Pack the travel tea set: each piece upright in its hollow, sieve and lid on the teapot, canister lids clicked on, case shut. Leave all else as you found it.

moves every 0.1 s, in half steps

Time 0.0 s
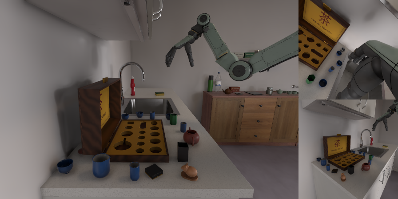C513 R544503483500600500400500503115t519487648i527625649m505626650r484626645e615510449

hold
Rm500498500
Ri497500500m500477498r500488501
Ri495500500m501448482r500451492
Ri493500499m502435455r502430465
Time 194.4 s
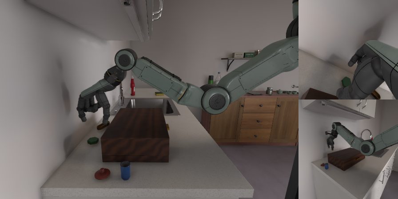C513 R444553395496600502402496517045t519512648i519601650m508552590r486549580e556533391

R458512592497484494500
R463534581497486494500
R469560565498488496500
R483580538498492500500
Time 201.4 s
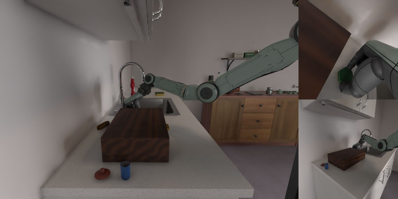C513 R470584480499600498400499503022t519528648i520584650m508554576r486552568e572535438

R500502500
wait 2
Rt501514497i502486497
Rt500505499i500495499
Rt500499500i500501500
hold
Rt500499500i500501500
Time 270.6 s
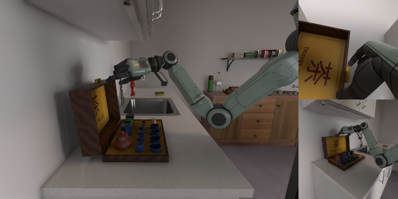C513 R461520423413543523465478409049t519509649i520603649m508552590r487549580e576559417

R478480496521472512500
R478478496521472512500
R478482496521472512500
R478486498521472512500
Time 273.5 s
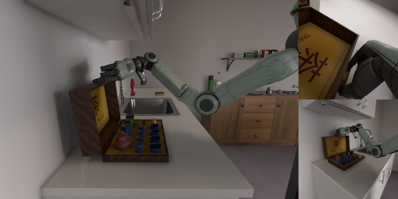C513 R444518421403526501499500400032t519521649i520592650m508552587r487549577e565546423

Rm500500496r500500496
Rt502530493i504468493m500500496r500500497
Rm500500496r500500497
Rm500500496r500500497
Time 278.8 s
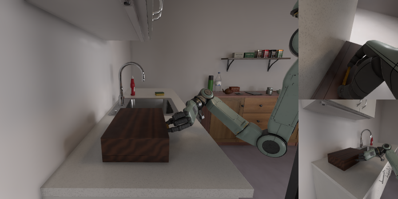C513 R522573420409542500499500400038t519518649i519595650m508554576r486551567e629584401

Rt500491500i500510500m500499507r500499506
Rt500490500i500511500m500500507r500499508
R500500500t500490500i500510500m500500507r501499507
Ri500505500m500500506r501499506
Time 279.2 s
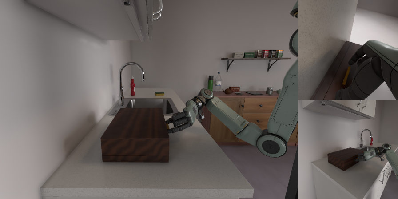C513 R521573420409542500499500400055t520506649i519608650m508553585r486550576e629584401

Rm500499506r501498504
Rt500498500
Rr500499501
hold
R502500500t500498500i500502500
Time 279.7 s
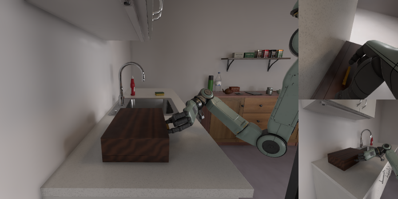C513 R522573420409542500499500400059t519503649i519609650m508552589r487548579e629584401

R514494501t500495500i500506500
R528484500t500494500i500506500
R542468498
R550456500
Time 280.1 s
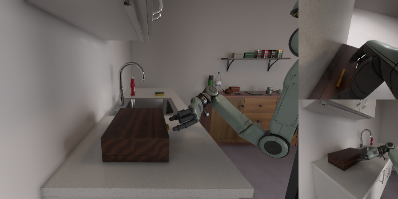C513 R529568420409542501499500400068t519497649i519615650m508552590r487548579e631584400

R552448500
R550448500
R540458501
R526472500
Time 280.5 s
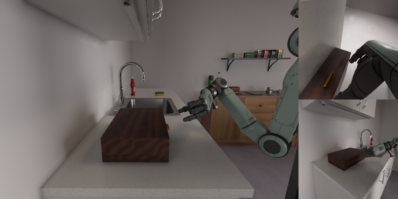C513 R539558420409542501499500400068t519497649i519615650m508552590r487548579e632584400

R512488499
R502496500
hold
hold
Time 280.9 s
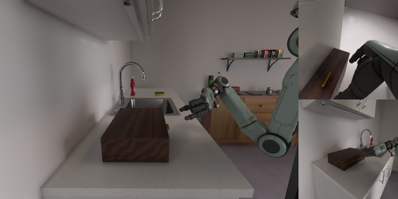C513 R540557420409542500499500400068t519497649i519615650m508552590r487548579e632584401

hold
hold
hold
hold
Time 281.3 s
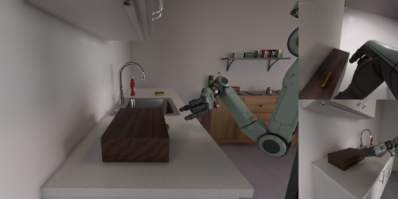C513 R540557420409542500499500400068t519497649i519615650m508552590r487548579e632584401

hold
hold
hold
hold
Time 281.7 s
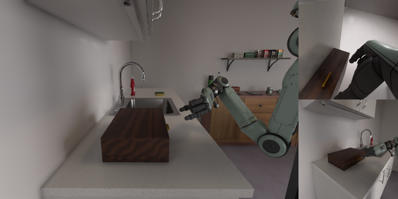C513 R540557420409542500499500400068t519497649i519615650m508552590r487548579e632584401

done
